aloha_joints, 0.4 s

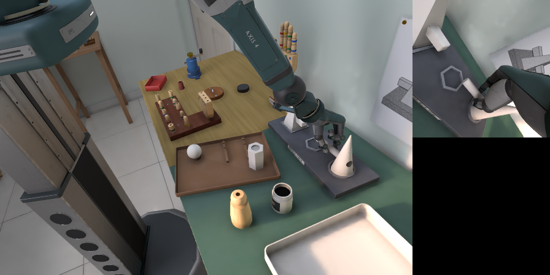R joints 5 95 56 -11 -29, 719 -63 62, 8 -30 -95, 96 30 -1, 5, tips 15 32 124, 16 60 126, 6 45 64. Torso joints 941. Camera 434 -569 602, -8 76 -65, 98 -4 -17
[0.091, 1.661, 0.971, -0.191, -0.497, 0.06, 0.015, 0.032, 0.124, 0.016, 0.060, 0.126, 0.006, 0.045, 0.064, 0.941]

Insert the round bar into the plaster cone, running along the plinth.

[0.091, 1.662, 0.970, -0.191, -0.498, 0.16, 0.015, 0.025, 0.124, 0.015, 0.069, 0.125, 0.006, 0.043, 0.068, 0.941]
